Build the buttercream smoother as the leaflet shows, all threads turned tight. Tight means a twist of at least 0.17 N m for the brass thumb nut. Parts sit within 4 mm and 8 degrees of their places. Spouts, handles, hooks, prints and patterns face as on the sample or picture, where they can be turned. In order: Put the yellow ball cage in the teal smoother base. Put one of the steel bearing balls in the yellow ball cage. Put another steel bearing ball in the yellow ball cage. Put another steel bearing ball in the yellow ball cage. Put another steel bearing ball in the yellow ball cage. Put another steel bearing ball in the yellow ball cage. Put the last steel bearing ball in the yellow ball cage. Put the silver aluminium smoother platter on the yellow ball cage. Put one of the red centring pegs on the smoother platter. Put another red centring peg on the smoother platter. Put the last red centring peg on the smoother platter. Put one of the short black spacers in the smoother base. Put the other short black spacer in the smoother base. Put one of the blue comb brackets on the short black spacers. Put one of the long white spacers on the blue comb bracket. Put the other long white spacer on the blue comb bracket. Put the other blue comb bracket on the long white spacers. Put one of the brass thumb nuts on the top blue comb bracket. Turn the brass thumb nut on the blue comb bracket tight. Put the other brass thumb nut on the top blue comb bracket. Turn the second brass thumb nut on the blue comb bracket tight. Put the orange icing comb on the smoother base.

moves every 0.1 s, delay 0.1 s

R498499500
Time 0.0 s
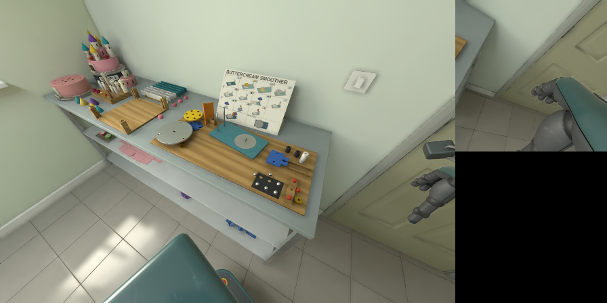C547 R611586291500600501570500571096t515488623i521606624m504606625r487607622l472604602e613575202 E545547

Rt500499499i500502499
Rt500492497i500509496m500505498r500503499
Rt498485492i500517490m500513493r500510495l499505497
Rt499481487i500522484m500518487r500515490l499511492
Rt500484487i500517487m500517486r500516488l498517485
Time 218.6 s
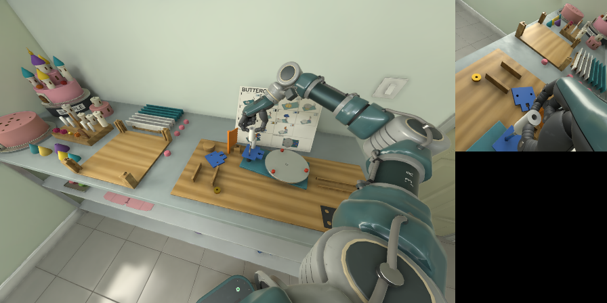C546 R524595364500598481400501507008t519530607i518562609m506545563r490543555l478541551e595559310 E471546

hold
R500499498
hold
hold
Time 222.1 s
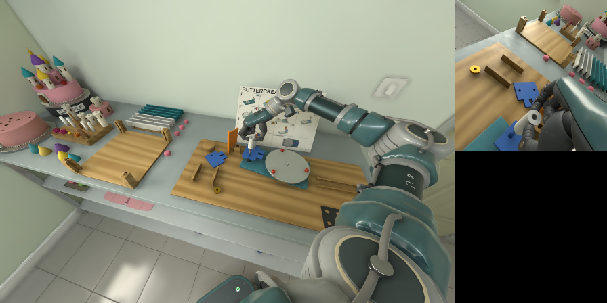C546 R524607365495599484400496507008t518530606i518562608m506545563r490543555l478541551e598561307 E471546

R499526499
R499525498
R499520498
R499511498
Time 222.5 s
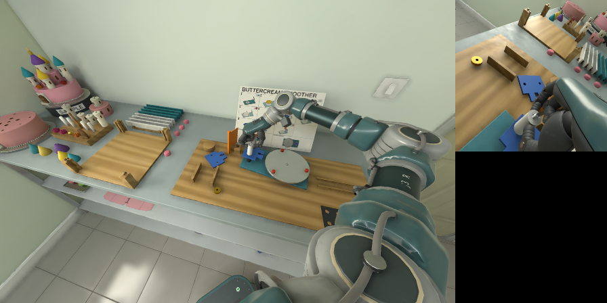C546 R524617365495599484400496507008t518530606i518562608m506545563r490543555l478541551e597562307 E471546

R499504498
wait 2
Rt499503498i501494497
Rt500500501i500499500
Rt500499500i500501500
Rt500498500i500502500
Rt500497500i500503500
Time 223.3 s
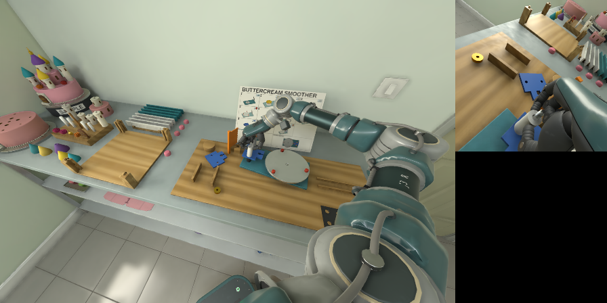C546 R524619365495599484400496507010t518529607i518563608m506545563r490543555l478541551e597563307 E471546

Rt500497500i500503500
Rt499491500i499508499m500499504r500498504l500500502
Rt497489500i498512499m500499506r500499503l500499503
Rt496485508i497516507m500500506r500498506l501498506
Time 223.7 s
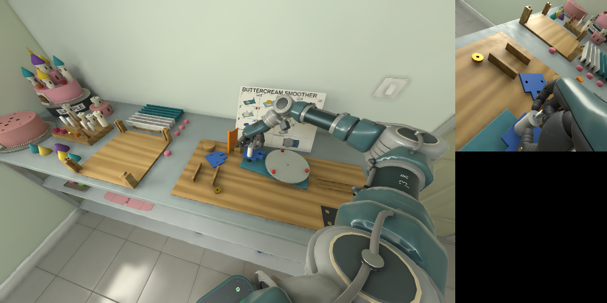C546 R524619364495599484400496507023t517520607i517572608m506544566r490542558l478541553e597563307 E471546

Rt498486514i498517515m500500506r500499504l500499504
Rt498483515i500514515m500500505l500500503
Rt503482509i501516508m500499504r500500502l500500502
Rt501488504i500508504r500500502
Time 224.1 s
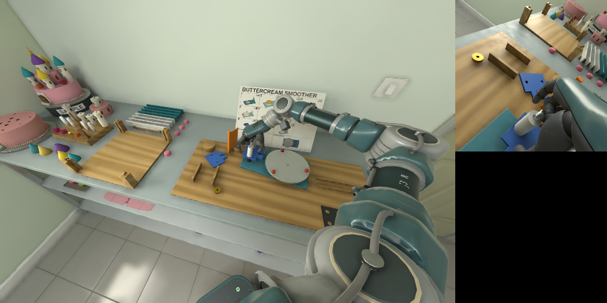C546 R524619364495599484400496507056t515499624i515595625m506544573r490541563l478540557e597563307 E471546

Ri500506501m500500501r500500502l501500502
Rr500500502
Rr500500502
Rl500499501
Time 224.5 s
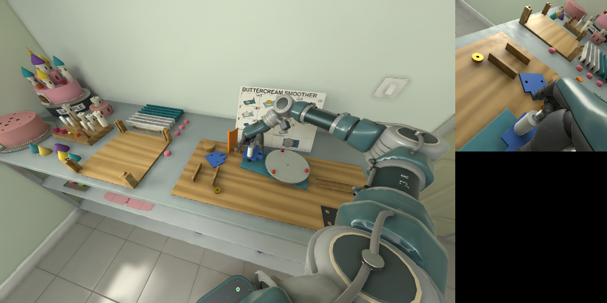C546 R524619364495599484400496507064t515493625i515599626m506544574r490541565l479540559e597563307 E471546

Rm500500501
hold
R499498499
R499496499
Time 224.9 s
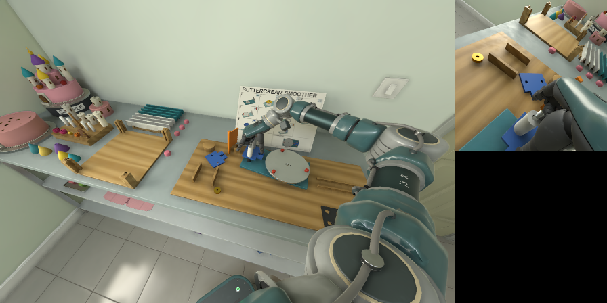C546 R524619364495599484400496507063t515493625i515599626m506543574r490541566l479539560e597563307 E471546

R499492498
R500484498e501494500
R500474498
R493474495501503499500
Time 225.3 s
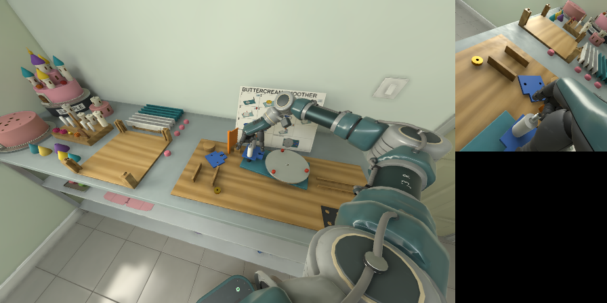C546 R524615364495599484400496507063t515493625i515599626m506544575r490541566l479539560e598562307 E471546

R482484489503509498500
R473498485504513497500
R469507483505515497500
R468513484505516497500
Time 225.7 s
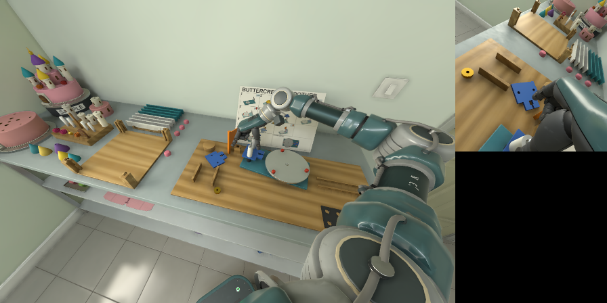C546 R517610361497599488402499519063t515493625i515599626m506544575r490541566l479539560e599560306 E471546

R468514486505516497500
R468514490505516498500
R468514495505516498500
R469514502505516497500
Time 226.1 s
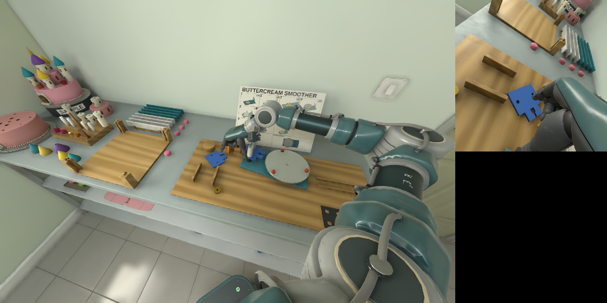C546 R505616357499600496409501540063t515493625i515599626m506544575r490541566l479539560e598561307 E471546

R469514508505516497500e478506521
R469515513505516497500e474506523
R470516517505516497500
R472518517505516497500
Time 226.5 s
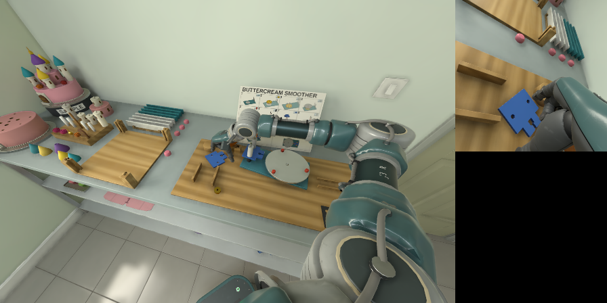C546 R493622361503600502420501559063t515493625i515599626m506544575r490541566l479539560e589564315 E471546

R476521515504514497500
R482521511504510498500
R490517505502505499500
R497510501501502500500
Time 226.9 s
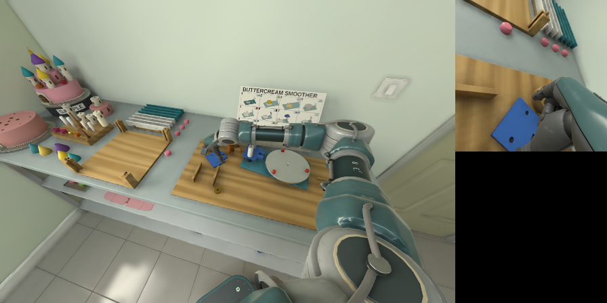C546 R484630367508599507431500572063t515493625i515599626m506544575r490541566l479539560e578569323 E471546

R500504499
hold
hold
R500504499
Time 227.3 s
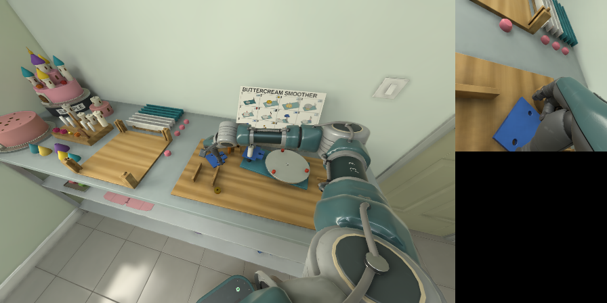C546 R484632368507599507431500573063t515493625i515599626m506544575r490541566l479539560e576570323 E471546

R500508499
R501511499
R500510498501500500500
R500506498
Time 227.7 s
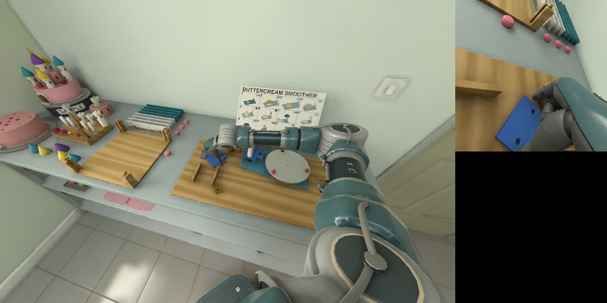C546 R484636368508599507431500573063t515493625i515599626m506544575r490541566l479539560e576572323 E471546

hold
Rm500500499
Rt500506501i500496501m500500498r500500499l500500499
Rt500512502i500490502m500500497r500500497l501500497
Rt500519503i500483503m500500497
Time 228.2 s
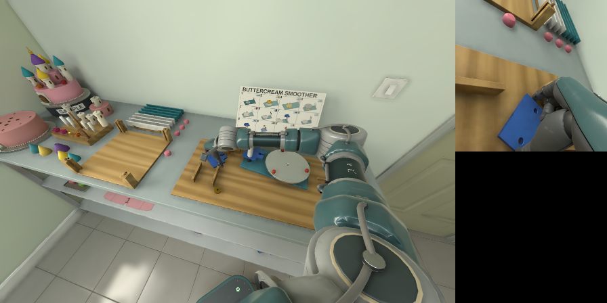C546 R484637368508599507431500573062t515494625i515598626m506544574r490541566l478539560e576572323 E471546

Rt501520502i501483502m500500497r500500497l501501497
R500497499t501521502m500500497r500500497l501501497
R500491499m500500497
R500478499m500500497r500500497l500500498
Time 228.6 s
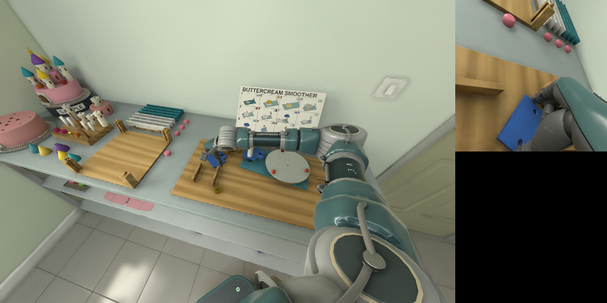C546 R484636368507599508431500573056t515497626i515592627m506544570r490541562l479540556e576572323 E471546

R499462499i500486501m500500497l500500498
R499450498m500500497r499501497l500500498
R499443498e503479501
R499441498m500500497l500501498e500478502
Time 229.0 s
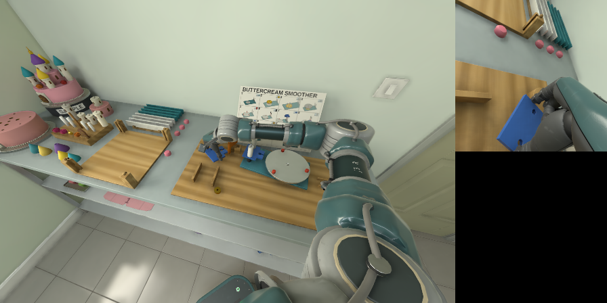C546 R484623368507599508432500573056t515497626i516592627m506544566r490541559l479540553e577568323 E471546

R499440499e500478502
R502442499500501500500m500501498r500501499l500501499e501480501
R506441500500504500500
R514449500500509500500
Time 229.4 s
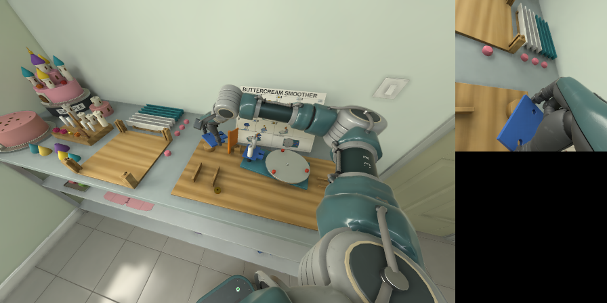C546 R484600368507599508432499573056t515497626i515592627m506544563r490542557l478541551e578559324 E471546

R521462500500515500500r500501499l500501500
R526479501500519499500
R528490502500520499500
R528499502500520500500
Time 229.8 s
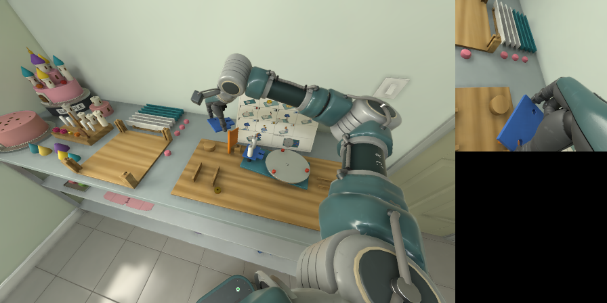C546 R492584369508599506446499584056t515497626i515592627m506545563r490543556l478542551e580554323 E471546

R528504501500520500500
R527508501500520500500
R528510501500520499500
R528511501500519499500
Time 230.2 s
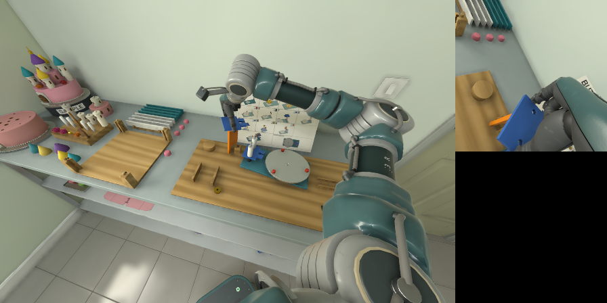C546 R504585370510599504472499596056t515497626i515592627m506545563r490543556l478542551e584554320 E471546

R528511501500519499500
R528511502500520500500
R528512502500520500500
R527514501500519500500e508500492
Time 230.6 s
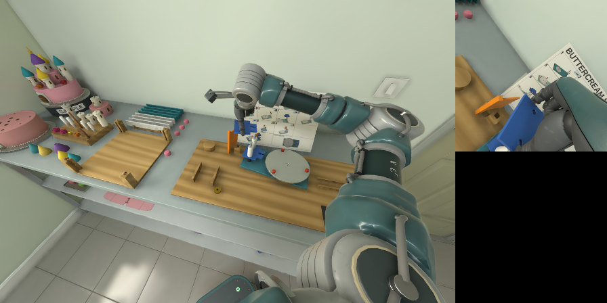C546 R515590371511599501498499600056t515497626i515592627m506545563r490543556l478542551e588556317 E471546

R525517501500518500500
R520518500500514500500
R513518500500509499500
R506512499500504499500
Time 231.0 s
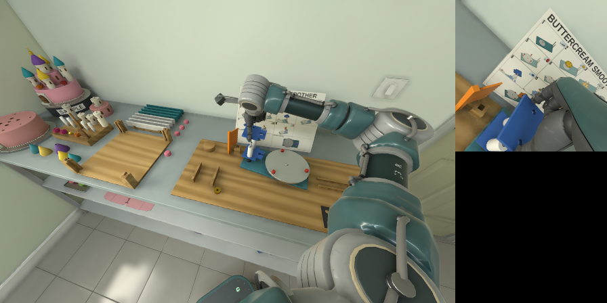C546 R526598372510599498524499597056t515497626i515592627m506545563r490543556l478542551e591557314 E471546

R501506499
hold
hold
hold
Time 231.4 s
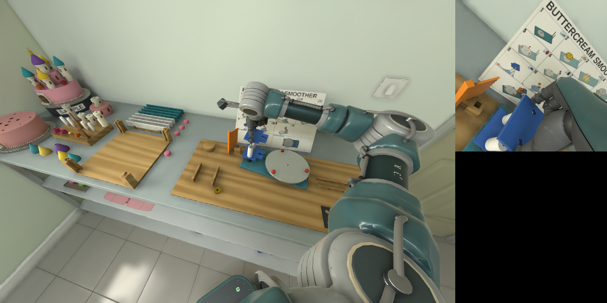C546 R527600372511599498526499596056t515497626i515592627m506545563r490543556l478542551e591558314 E471546

R499499499500501498500
R498499499500501496500
R498499499500501495500
R498499499500501495500
hold
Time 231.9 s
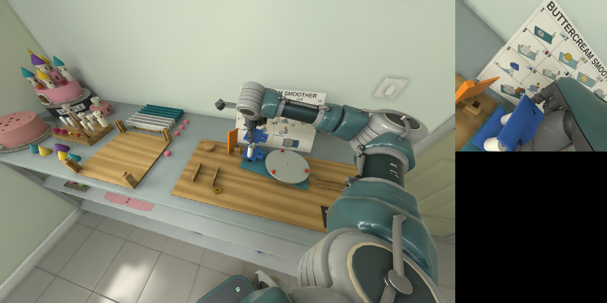C546 R527600372515599497527498596056t515497626i515592627m506545563r490543556l478542551e589558316 E471546

hold
hold
hold
R500501499
R500504499
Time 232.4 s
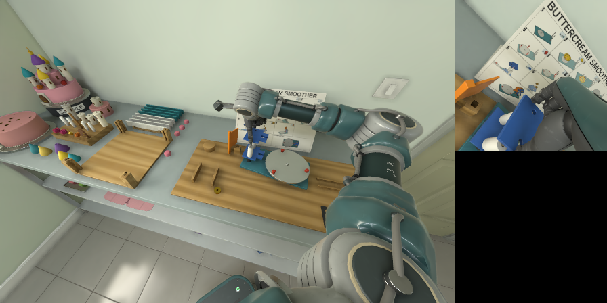C546 R527600372517598497528498596056t515497626i515592627m506545563r490543556l478542551e588558317 E471546

R500506498
R500505498
R500505498500501500500
R500505499
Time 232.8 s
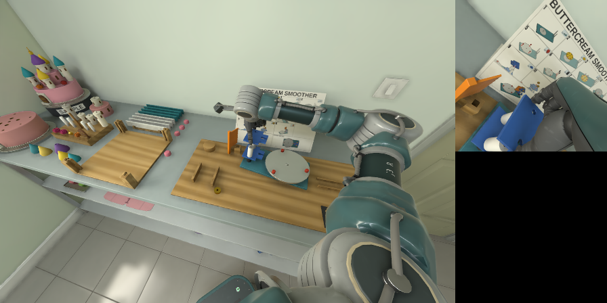C546 R527602372517598497528498596056t515497626i515592627m506545563r490543556l478542551e588558316 E471546

R499506499
R499505499
R500505498
R500505498
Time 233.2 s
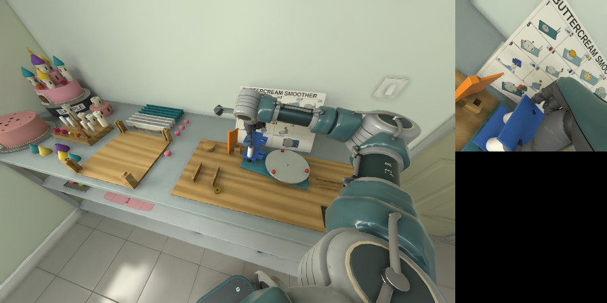C546 R527605372517598497529498596056t515497626i515592627m506545563r490543556l478542551e588559316 E471546

R500506498
R499506498
R499505499
R499505499
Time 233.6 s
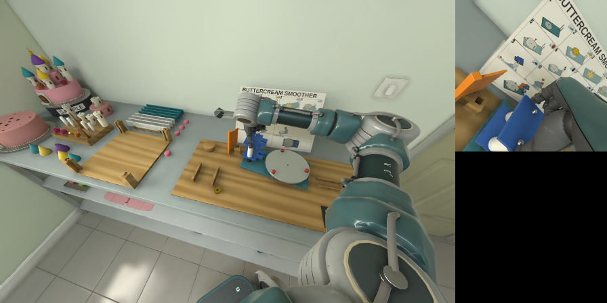C546 R527608372517598497529498596056t515497626i515592627m506545563r490543556l478542551e588560316 E471546

R500505499
R500504498
R500502498
hold
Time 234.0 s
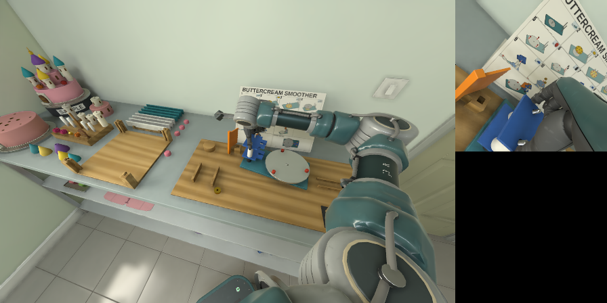C546 R527610372517598497529498596056t515497626i515592627m506545563r490543556l478542551e588560316 E471546

hold
hold
Rt501511502i500494501
Rt500499500i500501500
hold
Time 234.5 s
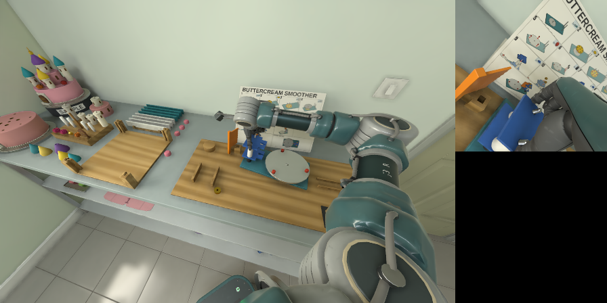C546 R527610372517598497529498596057t515497625i515592627m506545563r490543556l478542551e588560316 E471546

Rt500499500i500502500
hold
hold
hold
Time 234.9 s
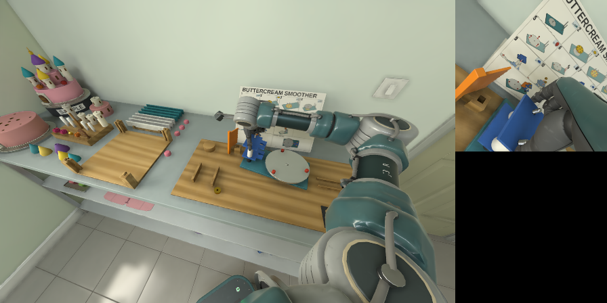C546 R527610372517598497529498596060t515494625i515593627m506545563r490543556l478542551e588560316 E471546

hold
hold
Rt500501500i500502499
hold
hold
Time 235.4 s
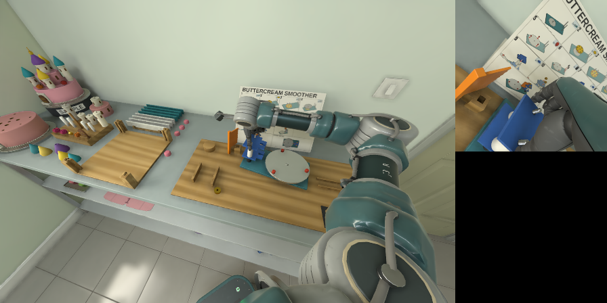C546 R527610372517598497529498596060t515494625i515593627m506545563r490543556l478542551e588560316 E471546

hold
Ri500503499
hold
Rt500502501
Ri500504499
hold
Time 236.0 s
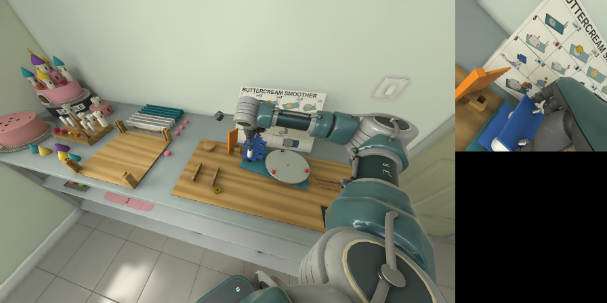C546 R527610372517598497529498596060t515494625i516593627m506545563r490543556l478542551e588560316 E471546

hold
hold
Ri500503499
hold
Rt500501500
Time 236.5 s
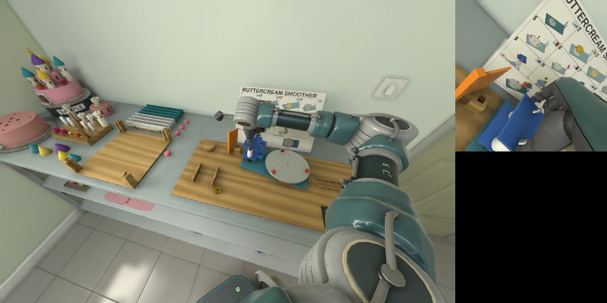C546 R527610372517598497529498596059t515495625i516594627m506545563r490543556l478542551e588560316 E471546

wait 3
Rt500501500
hold
hold
Rt500501500
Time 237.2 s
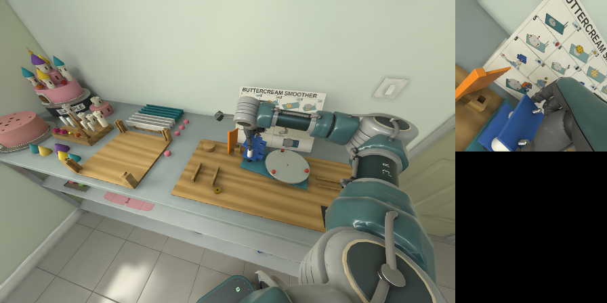C546 R527610372517598497529498596059t515495625i516594627m506545563r490543556l478542551e588560316 E471546

hold
Rt500503500
Rt501504500i500504498
Ri500504498
hold
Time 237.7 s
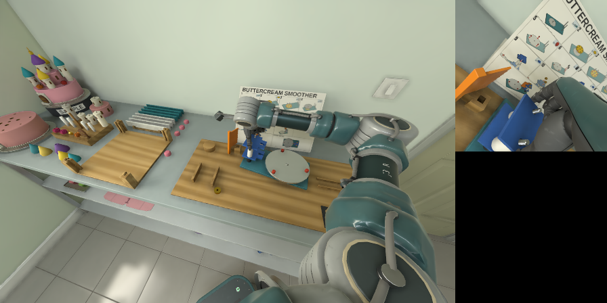C546 R527610372517598497529498596058t516496624i516594627m506545563r490543556l478542551e588560316 E471546

hold
Rt500502501
hold
Ri500503498
Ri500503498
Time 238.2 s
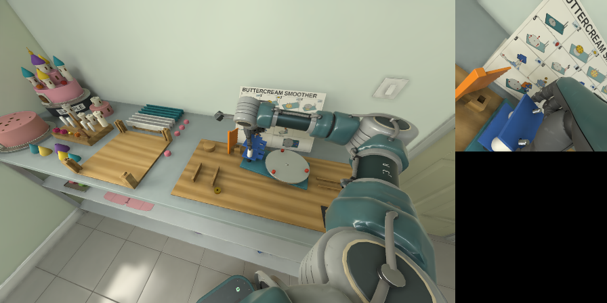C546 R527610372517598497529498596058t516496625i516595627m506545563r490543556l478542551e588560316 E471546

Ri500503498
Ri499502498
Ri499502498
Ri500502498
hold
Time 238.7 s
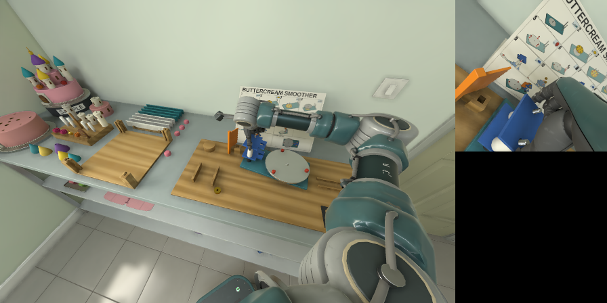C546 R527610372517598497529498596058t516496625i515595627m506545563r490543556l478542551e588560316 E471546

Ri501500499
Ri500499501
Ri500498502
hold
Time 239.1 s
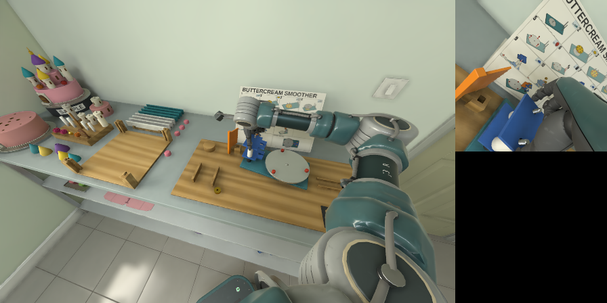C546 R527610372517598497529498596059t516497625i515596626m506545563r490543556l478542551e588560316 E471546

hold
R499496498500499500500
R498490498500498500500
R496486494500492500500t500502500i500498500
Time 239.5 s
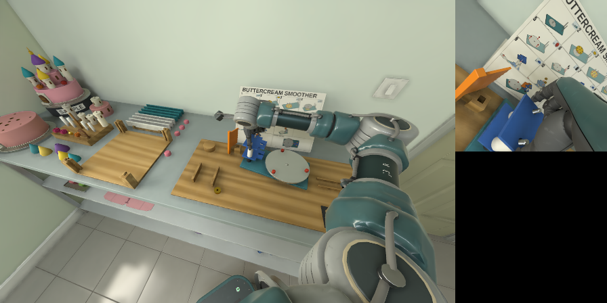C546 R527609372517598497528498596058t515497625i515595627m506545563r490543556l478542551e588560316 E471546

R492488489500483501500t500502500
R492492488500482501500t500497500i500503500m500499502r500499502l500499501
R495497492500489501500t500493499i500507498m500499506l501498503
Rt500493499i500508498m500498507r500498506l501498506
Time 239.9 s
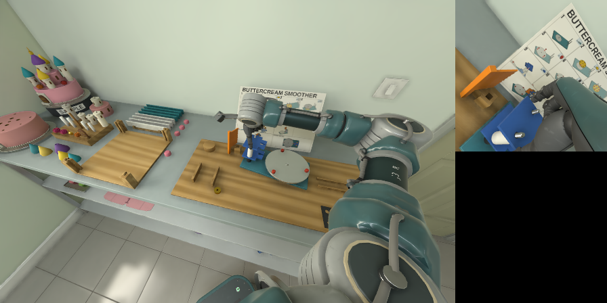C546 R524605369517599500509498600059t515496625i515596627m506544564r490542557l478541552e592559314 E471546

Rt500495499i500507498m500499507r500499504l500500504
Rm500500505l500500502
R499498498t500504501i500499500m500501504r500500505l501499503
R499493497500498500500t500510500i500493500l501499503
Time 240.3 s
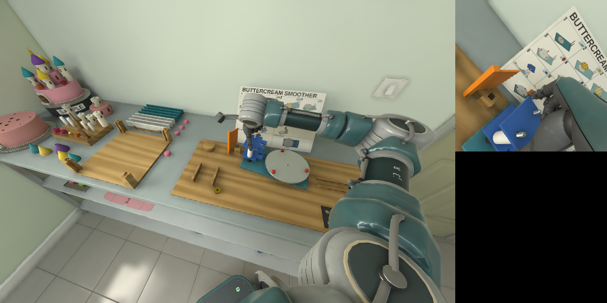C546 R524606369516599500508499600067t515490624i515601625m506543572r490541562l478540556e592559313 E471546

R497489495500494500500t500512500i500490500
R494491491500486500500t500510497i500493498r500500501l500500501
R491496487500478501500t500509492i500491490
R489502483500472502500t500512484i500488482
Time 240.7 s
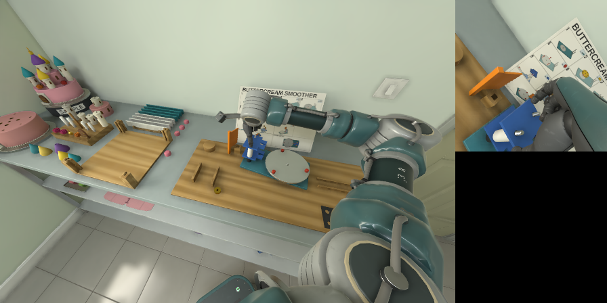C546 R523603367516599502495499600047t516505623i515589625m506543574r490541566l479539559e594559312 E471546

R488507481499469502500t500510486i501490485
R487510481499469502500t500510490i501491492
R486511482499469502500t500502498i500499500
R486511482499468502500t501512496i502490496m500500498r500500498l500500498
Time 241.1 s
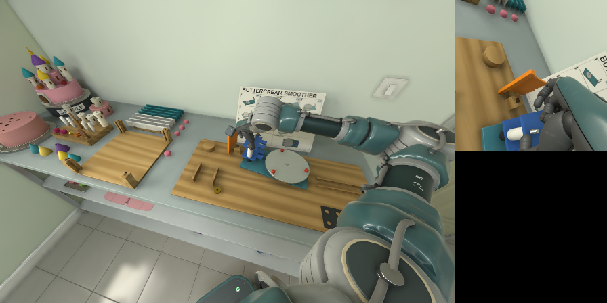C546 R517606361512599506455500589026t516518607i516575608m506543574r490541566l479539560e600558305 E471546

R487511482499468501500t500503499i500498499m500500501r500499500l501500500
R488511482499469501500t501508498i502491497m500500499r500500499l500500499
R487511482498469501500t500496501i499502502m500500501r500500501l500500501
R487511483498469501500t500499500i500498500
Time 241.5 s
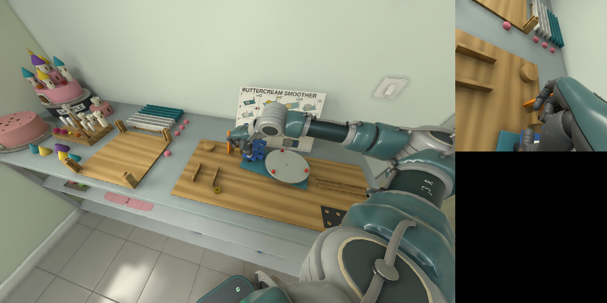C546 R512610354507599509421500561015t517525606i518568606m506544573r490540565l479539559e603558301 E471546

R487510483498468501500t500497501i499504502
R487511483498468501500
R487511482498468500500
R487511482499468500500e490502513
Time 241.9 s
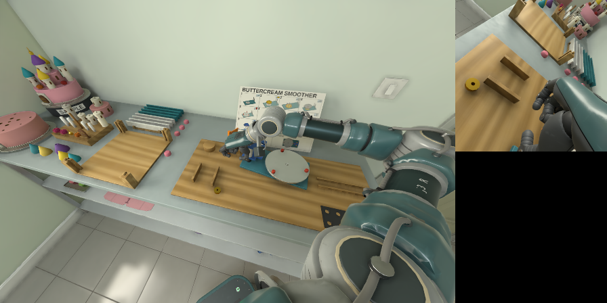C546 R507615347502600507402500522020t517522607i517571608m506543574r490540566l478539560e602559302 E471546

R487511482499468500500e488501515
R486510482498468500500
R486511482498468499500
R486511483498469499500
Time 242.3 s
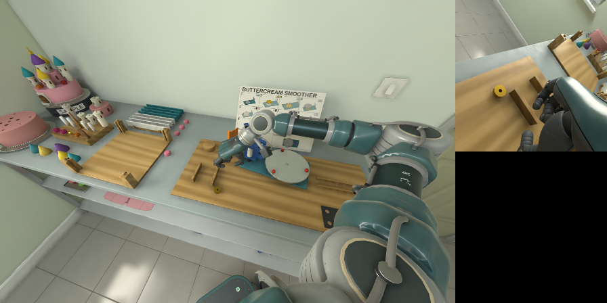C546 R502619341499600505403500478020t517522607i517572608m506543574r490540566l478539560e597560308 E471546

R487511483498469499500
R487511482498468499500
R486511482499468499500
R486512482499468499500
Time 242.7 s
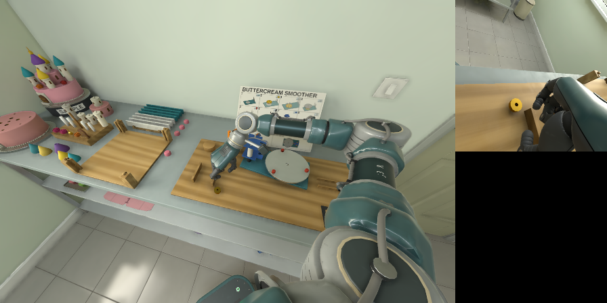C546 R497624334499600502421500438020t517522607i517572608m506543574r490540566l478539560e588564316 E471546

R486513482499469498500e468508520
R487516483499471498500e468508518
R488518485499474498500e468508516
R492519489499481499500
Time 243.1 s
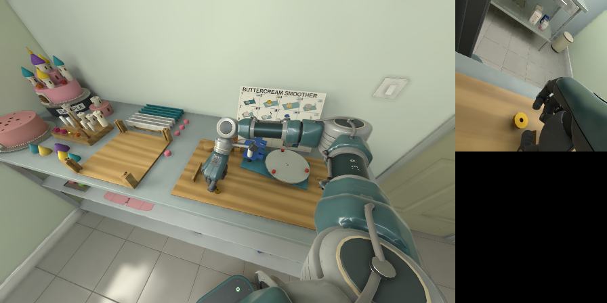C546 R491630327501600500454500411020t517522607i517572608m506543574r490540566l478539560e576567324 E471546

R496516494500490499500
R499510497500496500500
R500503497500499500500
hold
